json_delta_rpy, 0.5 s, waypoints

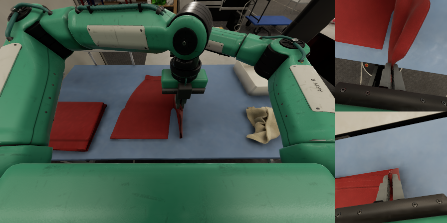R 784 -70 125, 36 1 -93, 1 -100 -1, 7. L 360 -42 235, 0 -1 -100, 0 -100 1, 4. Base. Head 0 55. Camera 128 -1 527, 57 0 -82, 0 -100 0

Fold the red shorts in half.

{"right": {"position": {"x": -1.5, "y": -38.8, "z": 0.5}, "rotation": {"roll": 0.0, "pitch": -0.2, "yaw": 0.0}}, "left": {"position": {"x": -2.4, "y": -39.7, "z": 0.2}, "rotation": {"roll": 0.0, "pitch": 0.5, "yaw": 0.0}, "grip": 0.00}, "base": {"forward": 2.1, "left": 38.1, "turn_left": 0.0}}
